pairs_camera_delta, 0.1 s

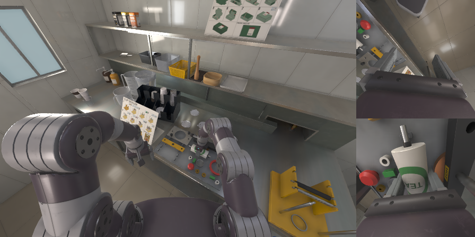R 169 259 929, 1 73 69, 53 -59 61, 57. L -186 215 621, 0 72 70, -96 19 -19, 94. Base. Camera 881, 0 -72 -69

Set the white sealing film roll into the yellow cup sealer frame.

R: position x=+9 y=-29 z=-34 rotation rx=-0.1 ry=+0.6 rz=+0.5 grip=-6 | L: position x=+0 y=+0 z=-1 rotation rx=+0.1 ry=+0.0 rz=+0.0 | base forward=+0 left=+0 turn_left=+0.0
